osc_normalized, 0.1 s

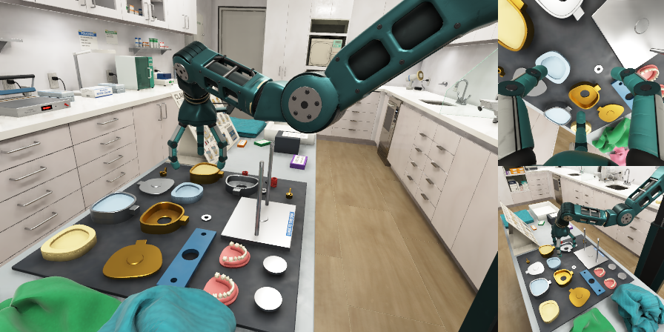R 548 -293 1034, -1 0 -100, -21 98 1, 110, tips 0 -67 154, 53 31 155, -53 31 155. Base. Camera 362 345 1287, 8 -92 -38, -99 -11 5

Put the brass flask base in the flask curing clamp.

[0.082, 0.091, -0.048, -0.007, 0.007, 0.052, -0.77, 0.000, 0.000, 0.000, 0.000, 0.000, 0.000, 0.000, 0.000, 0.000, 0.000, 0.000, 0.000]
